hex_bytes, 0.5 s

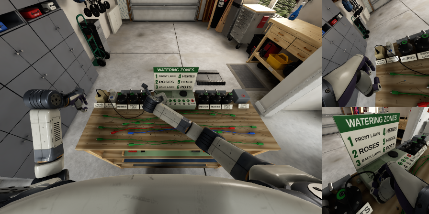R -29 571 506, -31 80 52, 85 -1 53, 2, tips 19 36 106, 19 60 108, 6 45 63, -10 42 56, -22 42 51. L -410 474 357, 10 99 4, 37 0 -93, 10, tips 17 -29 107, 17 -65 108, 6 -43 74, -10 -40 66, -22 -39 60. Base. Head 0 53. Camera 1524, 0 80 60, 100 0 0

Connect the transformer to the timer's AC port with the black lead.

7CF7F982B800800800FFF800800800800800800800800800800800800800800800800800800800800800E3B800800800800800800800800800800800800800800800800800800800800
